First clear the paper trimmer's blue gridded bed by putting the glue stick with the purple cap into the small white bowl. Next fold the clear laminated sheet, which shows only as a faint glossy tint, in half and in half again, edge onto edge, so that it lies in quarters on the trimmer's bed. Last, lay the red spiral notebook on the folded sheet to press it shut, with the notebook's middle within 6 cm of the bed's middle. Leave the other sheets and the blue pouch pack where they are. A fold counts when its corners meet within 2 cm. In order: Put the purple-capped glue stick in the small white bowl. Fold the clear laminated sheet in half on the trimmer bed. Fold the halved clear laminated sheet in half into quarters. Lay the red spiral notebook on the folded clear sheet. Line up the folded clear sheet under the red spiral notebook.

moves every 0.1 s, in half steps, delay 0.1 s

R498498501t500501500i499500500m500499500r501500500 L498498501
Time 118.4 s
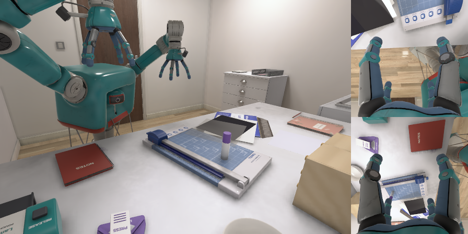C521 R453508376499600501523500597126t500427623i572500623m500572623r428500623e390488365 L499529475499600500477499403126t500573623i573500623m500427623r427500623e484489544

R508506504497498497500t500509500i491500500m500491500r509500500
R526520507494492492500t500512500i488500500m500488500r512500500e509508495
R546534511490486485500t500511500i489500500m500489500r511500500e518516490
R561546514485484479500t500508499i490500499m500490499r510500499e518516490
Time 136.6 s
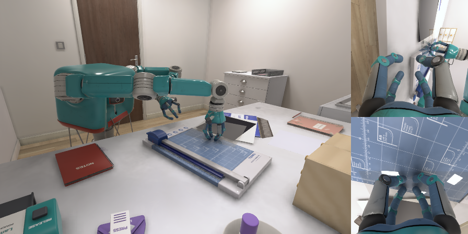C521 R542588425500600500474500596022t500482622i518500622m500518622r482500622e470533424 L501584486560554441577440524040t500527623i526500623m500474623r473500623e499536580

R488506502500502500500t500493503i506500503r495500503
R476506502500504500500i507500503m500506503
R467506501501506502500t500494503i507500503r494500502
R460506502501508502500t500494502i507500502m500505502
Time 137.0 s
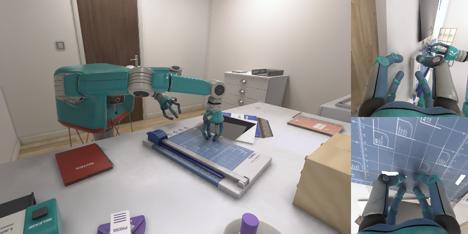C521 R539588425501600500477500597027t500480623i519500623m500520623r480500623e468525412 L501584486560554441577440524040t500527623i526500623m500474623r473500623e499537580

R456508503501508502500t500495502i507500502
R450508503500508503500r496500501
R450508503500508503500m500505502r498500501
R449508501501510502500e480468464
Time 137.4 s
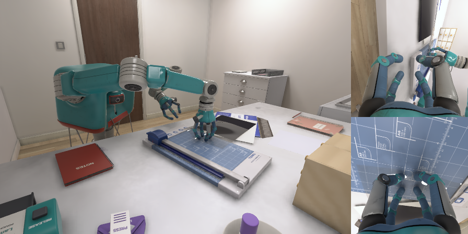C521 R530588426501600500483501599030t500477624i522500623m500521623r476500624e463518401 L501584486560554441577440524040t500527623i526500623m500474623r473500623e499537580

R449508501501510502500e480468470
R447508503500508503500t500498501r501500500e480478470
R447508503500508503500t500499500i503500501
R450508503501510502500m500503501r502500499
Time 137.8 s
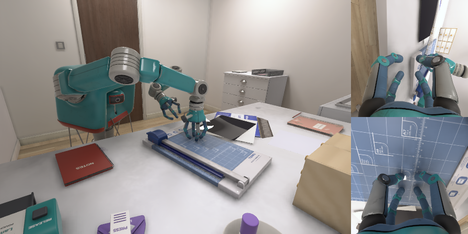C521 R520588426501600500490500600032t500477624i523500624m500522624r476500624e458511395 L501584486560554441577441524040t500527623i526500623m500474623r473500623e499537580

R452508502501510502500t500500499i502500501r503500499
R450508500500508503500t500501499m500503500r504500498
R450508500500508503500i501500501r502500499
R453508500500510503500t500502500m500502500
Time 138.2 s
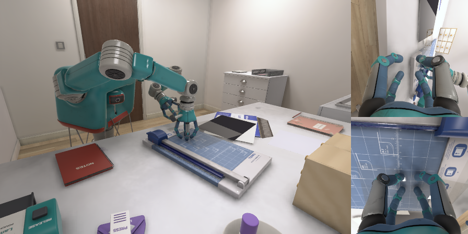C521 R510588427501600500497500600032t500477623i521500623m500523623r479500623e454506390 L501584486560554441577440524040t500527623i526500623m500474623r473500623e499536580

R456506500500508503500
R472506500500504500500t500504498i495500498m500494498r506500498
R489506499500502500500t500509496i486500494m500485494r513500495
R494506500t500512495i483500492m500481492r517500493
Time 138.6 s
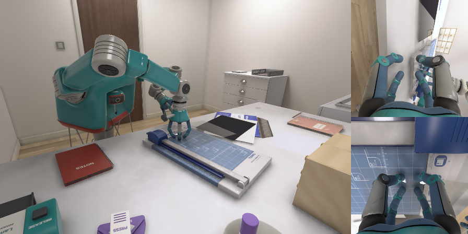C521 R504588427501600500501500600025t500481622i518500622m500519622r484500621e451504388 L501584486560554441577440524040t500527623i526500623m500474623r473500623e499536580

R497504500t500509496i487500494m500486494r512500494
Rt500503499i495500498m500495498r504500498
Rt500489505i513500506m500512506r487500506
Rt500486506r486500506
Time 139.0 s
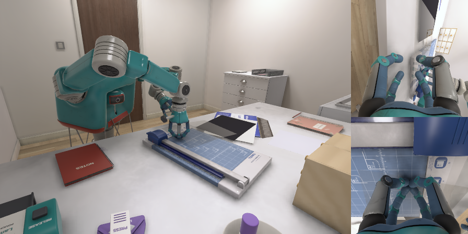C521 R504589427500600500501500600008t500489619i509500618m500510619r491500618e451505388 L501584486560554441577440524040t500527623i526500623m500474623r473500623e499536580

R499498498500494500500t500485507i512500505m500511505
R497502497500486500500t500487505i508500503m500509503r492500503
R496506495500482500500t500488504i506500502m500508502r494500502
R496508495498478501500m500507502r497500501
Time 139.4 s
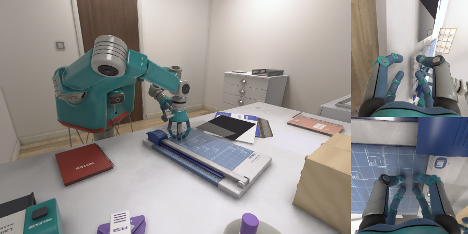C521 R504588427501600500493500600024t500481623i518500622m500519622r480500623e451505387 L501584486560554441577440524040t500527623i526500623m500474623r473500623e499536580

R496508495498480501500t500489503i505500502m500507502
R496510495500484500500i505500502
R495510497501490502500i505500502
R496510498t500490503m500506502
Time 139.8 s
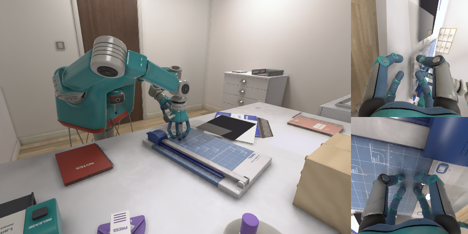C521 R504588426501600500481500598028t500479623i519500623m500520623r480500623e451505386 L501584486560554441577440524040t500527623i526500623m500474623r473500623e499536580

Ri506500502
Rr498500501
R497508497t500486503i511500502m500510502r493500501
R497494497t500483502i514500501m500513501r490500500
R502482499500502500500t500482502i515500501m500513501r490500500
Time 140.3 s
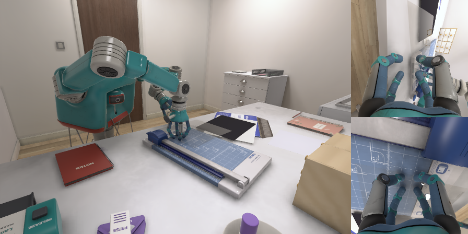C521 R504588426500600500481500598041t500471625i526500624m500525624r475500624e451505386 L501584486560554441577441524040t500527623i526500623m500474623r473500623e499537580

R519478505500510500500t500491500i506500500m500510501r496500500
R539482509500518500500t500506499i498500500m500501500r501500500
R549492511500524500500t500510498i495500499m500495499
R549498511500524500500t500510498i495500499m500493499
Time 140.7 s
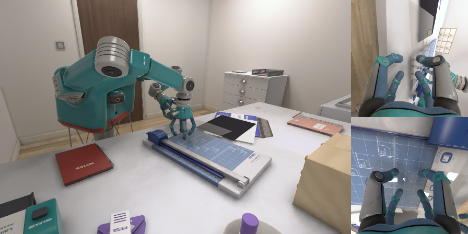C521 R511585428500600500493500600051t500468624i530500624m500532624r472500623e454506391 L501584486560554441577440524040t500527623i526500623m500474623r473500623e499536580

R535504510500518500500t500505499
R518512506500510500500
R507518502i499500500
R500516500
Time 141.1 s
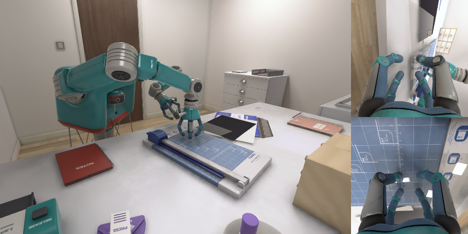C521 R517588429499600500502500600041t500473623i527500623m500527623r473500623e458510395 L501584486560554441577440524040t500527623i526500623m500474623r473500623e499536580

R499508498
hold
R499506498500500500500
hold
R496506498
R487506498
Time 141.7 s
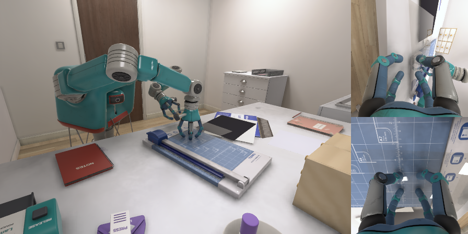C521 R517588429500600500502500600040t500473623i527500623m500527623r473500623e458510395 L501584486560554441577440524040t500527623i526500623m500474623r473500623e499536580

R478506495
R474506493
R472506495r501500500
R472506495t500501500i499500501
